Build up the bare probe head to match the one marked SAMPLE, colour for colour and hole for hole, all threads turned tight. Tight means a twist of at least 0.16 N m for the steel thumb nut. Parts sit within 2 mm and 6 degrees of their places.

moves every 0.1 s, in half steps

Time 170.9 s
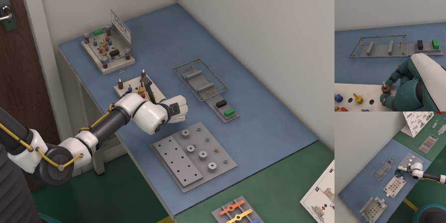C548 R500777513475571566593500536010t515529624i515563626m506545563r490542556l478542551e429729420

Rt500498500i500505499m500500505r500498506l501498505
Ri500501500m500499504r500499504l500499503
R498492500t500502500m500497505r500500503l501498505
R498474500m500498505r500500502l501498503
R500452500
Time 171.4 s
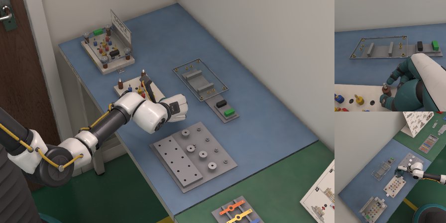C548 R500774513475571566593500536010t515529624i515566626m506542571r490540563l479539558e430729419

R509428496496500499500r500500502l500500502
R522422487486500495500m500501502r500500502
R551440472468500487500r500500502
R575468460450500481500r500500502
R590486456437500476500
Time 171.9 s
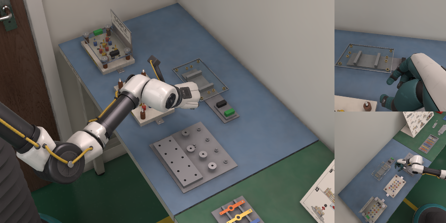C548 R512762506482587547593500536010t515529624i515565626m507543574r490540565l478539560e437724418

R590492456434500474500
R585494459436498474500
R577496461443498476500
R558496468457500483500
R540496476471500490500
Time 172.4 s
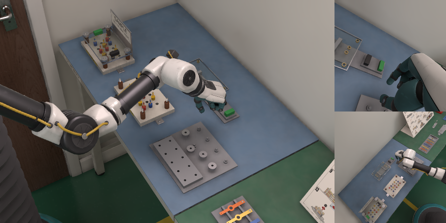C548 R531762496498600504593500536010t515529624i515565626m507543574r490540566l478539560e444718436

R520496487486500495500
hold
R496498499500500498500
hold
hold
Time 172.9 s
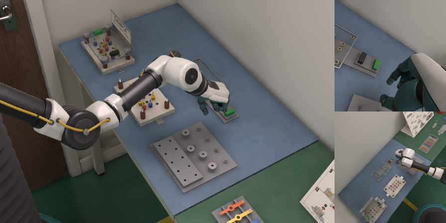C548 R533762494500600500593500536010t515529624i515565626m507543574r490540566l478539560e444717438

Rt500497501i500504500m500500502
Rt499481502i500521500m499505514r500501505l501500502
Rt498460498i499545493m497531537r498512532l501501519
Rt499447487i503553485m496560538r495549548l496524542
Rt498455483i505542483m496581518r497576537l490564537
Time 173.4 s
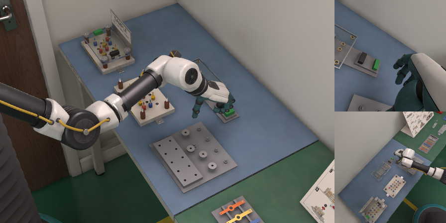C548 R533762495500600500593500536079t514493624i515606621m504569610r488551597l479540580e444717439

Rt500471483i506523487m500560499r497574511l487582507
Rt501487490i504510493m502531492r502547491l494560487
Rt502495495m502509496r502517493l500526484
Rr502509494l502509490
B503501504
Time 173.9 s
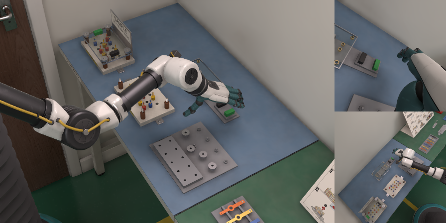C548 R533762495500600500593500536096t515464607i521629607m504630609r488628606l469622587e444717438

B512504515
B523507528
R500500510r500501500 B532510537
B537512542
B535512541
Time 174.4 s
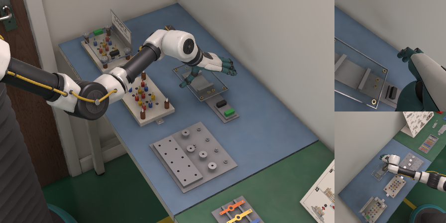C548 R529763531500600500588500547096t515464607i521629607m504630608r488631604l470624585e447717462

B527509533
B517506521
hold
hold
hold
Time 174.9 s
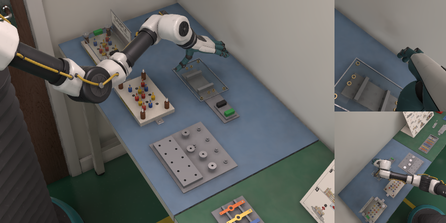C548 R525762545500600500586500551096t515464607i521629607m504630608r488631604l470624585e448717474

hold
hold
hold
hold
hold
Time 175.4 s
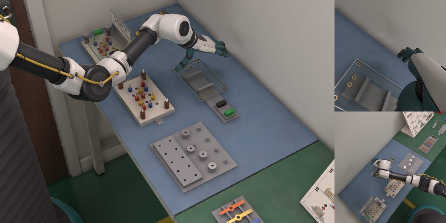C548 R526763546500600500586500551096t515464607i521629607m504630608r488631604l470624585e448717476

hold
hold
hold
R498516500t500506506i500491508m500491508r500490508l502495506
R496534501501500498500t500510509i500492507m500493506r500492506l501497504
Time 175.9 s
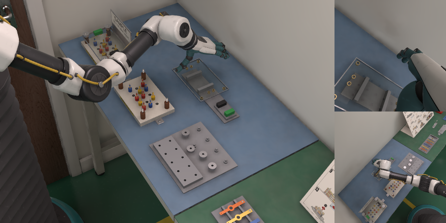C548 R526763546500600500586500551096t515465608i521628608m504629610r488629606l470623586e448717476

R496546499t500504504i500499501m500499500r500494505l501497504
R496540499501500498500t500500499i500496503m500496503r500497503l501496504
R498524499t500501500i500495504m500495504r500496503l501495505
Rt500502501i500495504m500496504r500496503
Ri500496502m500496502r500497502
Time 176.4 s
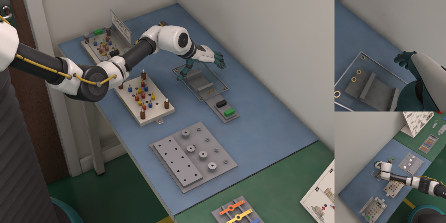C548 R526772546501600501586499551096t515472613i521619616m504620617r488619614l472615594e446718477

Rt500502501i500498501m500498501
Rt500502502i500499501
Rt500500501i500502499m500501500
R498506499t500501501i500498501m500499501
R498522499500500498500t500502501i500499500m500500501
R498536499t500502500i500497501m500498500
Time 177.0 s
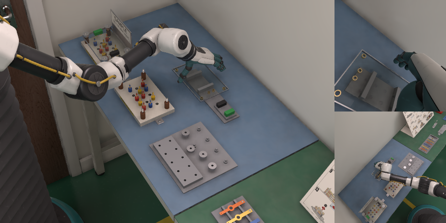C548 R526775546501600501586498551096t515475615i521617617m504618618r488619614l472615594e445718478

R498538499t500509504i500495503m500497501
R498526499t500501501i500501500m500500499
R498512499m500501500
hold
Rt500498499
hold
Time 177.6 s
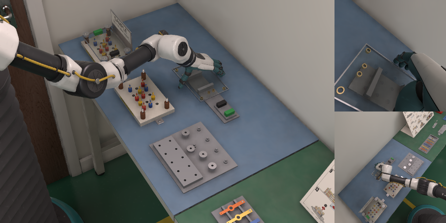C548 R526780546502600501586498551096t515476617i521617617m504618618r488619614l472615594e444718481

Rt502499500i500497502m500497503r499497503
Rt503507504i501497502m500494502
Rt504512506i501497502m500494502
Ri500496502m500493502r500496503
Rt500508504i500496502m500494502r500496503
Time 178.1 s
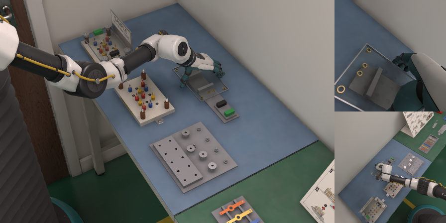C548 R526780546502600501586498551096t519485621i522613620m504611621r487615618l472615594e444718481

Rt500506502i500496502m500495502r500495503
Rt499506502i500496502m500494502r500494502
Rt496508502
Rt495509503r500496501
Rt494510503i500496502r501496502
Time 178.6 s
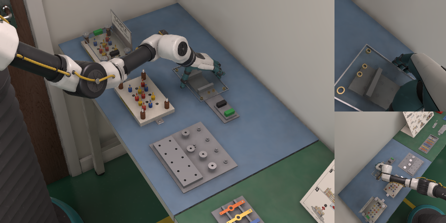C548 R526780546502600501586498551096t516484622i522611621m504610622r487610620l472615594e444718481

Rt496511503m500496501r501495502
Rt499511503
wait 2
R496496499
R496492499
R498486499
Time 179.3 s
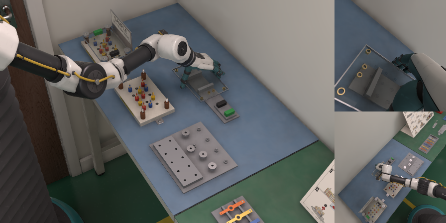C548 R526780546502600501586498551096t516485622i522611621m504610622r487610621l472615594e444718480

R498478499
R498466499
R496456499
R491442496
R479436491
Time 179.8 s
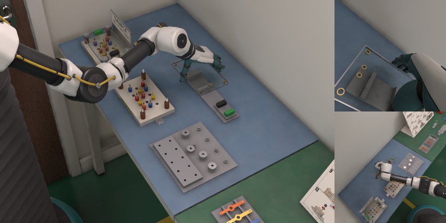C548 R525771546502600501586498551096t516485622i522611622m504610623r487610621l472615594e445719477

R452450480
R427470470
R411486461
R406492460
R406496460
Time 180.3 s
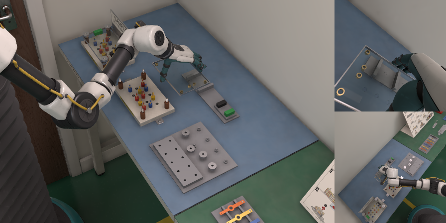C548 R509766539502600501586498551096t516485622i522611622m504610623r487610621l472615594e440726460

R404498461
R404498461
R409498464
R418498466
R428498472
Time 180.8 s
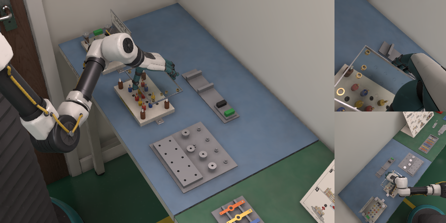C548 R486766529502600501586498551096t516485622i522611622m504610623r487610621l472615594e429732446

R444502478
R459504485
R478504493
hold
hold
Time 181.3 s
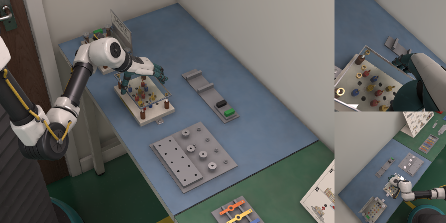C548 R479767526502600501586498551096t516485622i522611622m504610623r487610621l472615594e422734442

hold
hold
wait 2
R499498502
hold
R499498502
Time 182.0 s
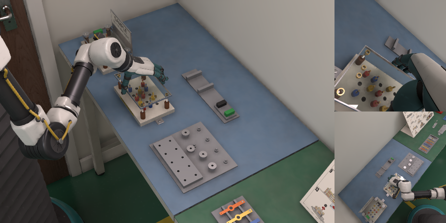C548 R479767526502600501586498551096t516485622i522611622m504610623r487610621l472615594e422734442

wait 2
R499498502502500500500
R499502502502500501500
R499508502504500501500
R499510502
R499510502502500501500
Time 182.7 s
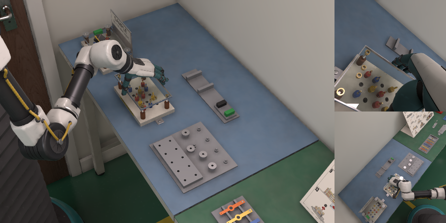C548 R479769527501600503586498551096t516485622i522611622m504610623r487610621l472615594e422734441

R499508502502500501500
R498508500
R498510500
R498510500
R498508500
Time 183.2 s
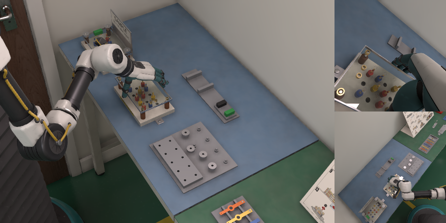C548 R479772527500600504586498551096t516485622i522611622m504610623r487610621l472615594e422734441

R498508500
R499510502
R499510502
R498508500
R498496500
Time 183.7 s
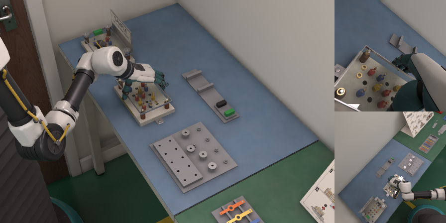C548 R479774527501600504586497551096t516485622i522611622m503610623r487609621l472615594e421735441

hold
hold
hold
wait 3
R498500500
R498504500
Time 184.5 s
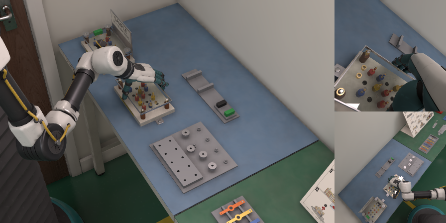C548 R479774527501600504586497551096t516485622i522611622m504609623r487609621l472615594e421735441

R498508499
R498508499498502500500
R498508499
hold
hold
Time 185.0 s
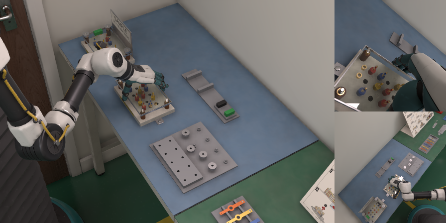C548 R479776527501600504586497551096t516485622i522611622m504610623r488609621l472615594e420735441

Rt499508502i500497501m500497500r500499500
Rt500503501i500499500m500499500
Rt500499499i500501499m500501499r500501499l500501499
R498496500t500496498i500503498m500503498r500503498l500503497
R498478500t499495497i500505497m500505497r500505497l499505495
R502456501500496500500t498492495i500506496m500508496r500509494l499504496
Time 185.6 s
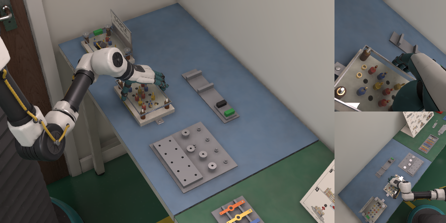C548 R479776527501600503586498550096t516483620i522613620m504612621r487612619l472616594e420735441

R516438498500482500500t498494496m500505497r500507495l500501500
R532438495498466499500t498497498m500503499r500504497l500498502
R547456491498444499500t501499499
R555478489498428500500i499500500
R559490488498420500500l500499501
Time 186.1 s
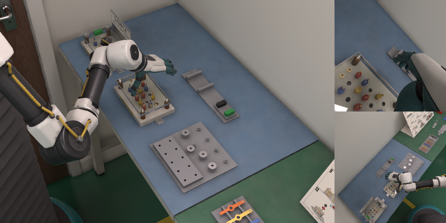C548 R487764525500600502564498577096t515476616i522618617m504618618r487619614l472616593e442722431

R557492489498418500500
R553492491500426500500
R552490492500430498500
R550492492500436498500
R550492492500442500500
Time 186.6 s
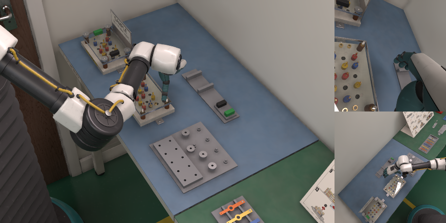C548 R501763522500600500507500600096t515476616i521618617m504618618r487619614l472615594e461702430

R539494493500452500500
R522494497500472500500
hold
hold
hold
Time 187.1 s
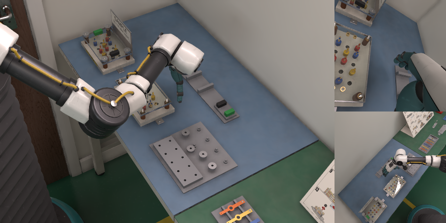C548 R507763521500600500486500599096t515476616i521618617m504618618r487619614l472615594e463702436

hold
hold
Rt500501500i500499501m500496501r500499500
Rt500503503i498495504m500476501r500486504l500497503
Rt500507505i496491506m501440485r500445497l501472512
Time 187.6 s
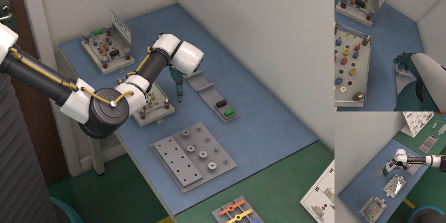C548 R507763521500600500486500599096t515477618i520616619m504603620r487611617l472613596e463702436

Rt501510506i495489506m502434466r502427472l506435501
Rt502509505m502455459r503440454l507429470
Rt500506503m502481470r502473459l505454454
Rm501495486r501494480l502485466
Rm501498494r500499494l500500486
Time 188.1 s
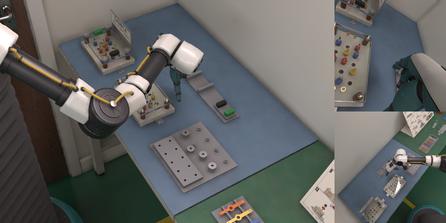C548 R506763521500600500486500599072t516488623i516606624m506544576r490540571l478538563e463702436

Rr501500494l500500496
Rm500500499 B500500492
Rr500501497 B499500475
Rr500500499l501500499 B499501457
B499501446
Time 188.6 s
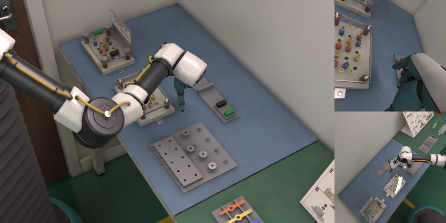C548 R511763508500600500495500600072t515488623i516606624m506544574r490540566l478539560e461702428

B499501444
B498501451
B499501467
B499501485
hold
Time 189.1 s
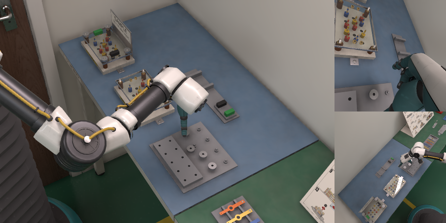C548 R513763487500600500507500600072t515488623i516606624m506544574r490540566l479539559e453702413

hold
hold
hold
hold
R498516499t500511502i500494502
R498534499t500516502i500488502
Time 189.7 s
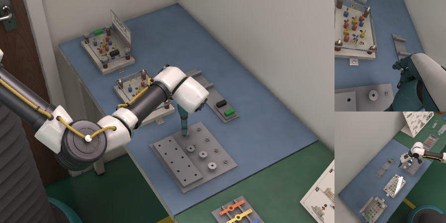C548 R514764487500600500507500600069t515490624i516605624m506544574r490540566l479539559e453702413

R498546499t500515501
R498542499t499510500i499489500
R496526499t499508499i499490499
R496510501t500512500i500490500
Rt500512500i500489500
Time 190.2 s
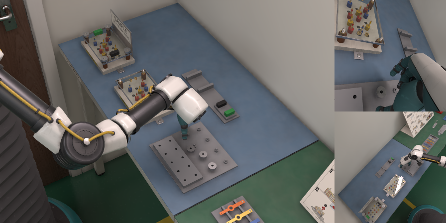C548 R513772487500600500507500600040t515510624i515586625m506544574r490540566l479539559e450708417

R498496500t500511500i500488500
Rt500509500i500488500
Rt500500499i500498500
Rt501507499i501492499m500500498r500500498l500501499
R498496499t500500499i500497500m500500499r499500500l500501500
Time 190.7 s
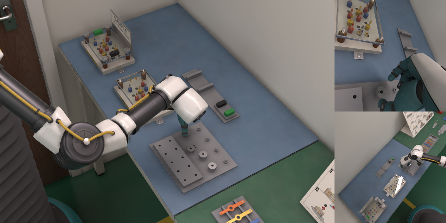C548 R513772487500600500507500600023t515521624i515574625m506544574r490540566l479539559e450708417

Rt501508499i501489498m500500498r500500499l500501499
Rt500500501i499500500m500500501r500500501l500500501
Rt500506500i500494499m500500501r500500499l501500500
Rt499498501i499504501r500500501l500500501
hold
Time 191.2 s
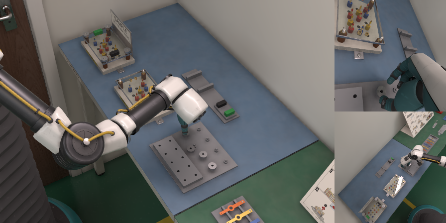C548 R513772487500600500507500600015t515526624i515568625m506544574r490540566l479539559e451708417

R499504502
R500520502
R499532502
R499534502
R498524500
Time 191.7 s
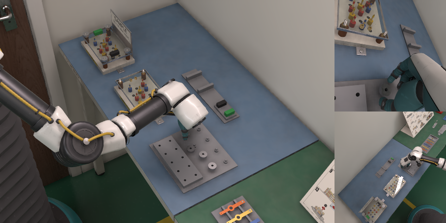C548 R514778487500600500507500600018t515524625i515570625m506544574r490540566l478540560e449711420

R498510500
hold
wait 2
Rt500506500i500495500
hold
Rt500506500i500495500
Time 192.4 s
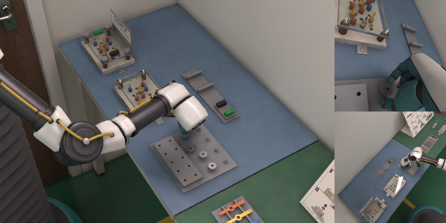C548 R514779487500600500507500600013t515528625i515567626m506544574r490540566l478540560e449711422

Rt500505500i500494500
Rt500505500
Rt500502499i500497499
R498498500t501507498i501494498m500500499r500500498l501500499
Rt501511496i502490496m500500497r500500497l501500497
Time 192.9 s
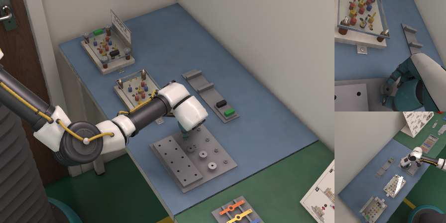C548 R514779487500600500507500600009t515530625i515564626m506544574r490540566l478539560e449711422

R498486500t501512497i502489497
R496466501t501512497i502489497m500500497r500500497
R493440504m500500497r500500497l501500498
R486418511i501488497m500500497l501500498
R468424528m500500497r500500497l500500498
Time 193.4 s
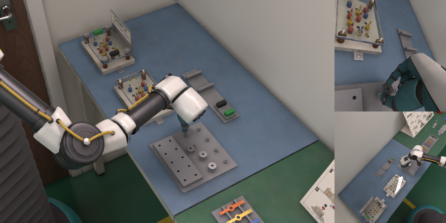C548 R513770488500600500507500600007t515531624i516564625m507544569r490540561l479540556e451707416

R441454553m500500497r500500497l500500498
R420484570
R412496580m500500497r500501497l500501498
R413498582
R414496580m500500497l500501498
